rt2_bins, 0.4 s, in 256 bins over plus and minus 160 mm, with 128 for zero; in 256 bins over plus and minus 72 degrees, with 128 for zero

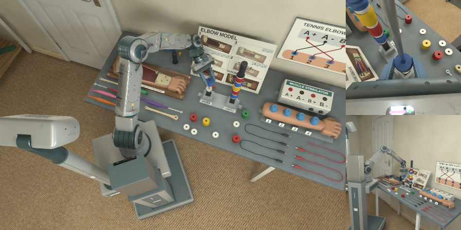R 247 -473 183, -68 -19 -71, -27 96 0, 39. Base. Camera -359 -167 1324, 39 -5 -92, -30 -95 -8

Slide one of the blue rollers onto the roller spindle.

0 128 128 95 128 128 128 187 128 128 128
